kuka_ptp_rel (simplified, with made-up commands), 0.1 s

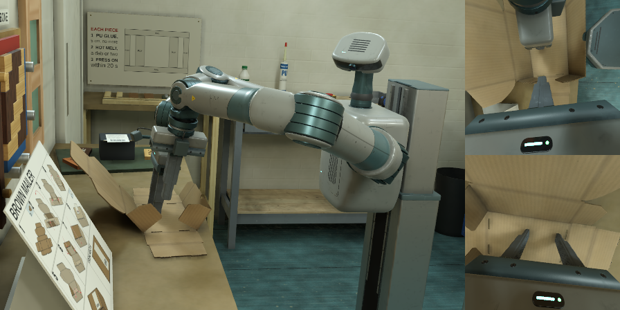R joints 107 0 -105 76 103 -77 67, 650 111 16, 14 2 -99, 12 -99 0, 70. L joints 120 46 -110 103 107 -77 -28, 623 249 102, 16 -13 -98, -98 -16 -14, 0. Torso joints 558. Base. Camera 674 1583 551, -15 -96 -25, -99 14 6

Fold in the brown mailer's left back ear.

R: GRIP(70.3)
L: PTP_REL {A1 0.02, A2 -0.77, A3 -0.60, A4 -0.89, A5 0.72, A6 -1.32, A7 -0.61}
L: GRIP(40.0)
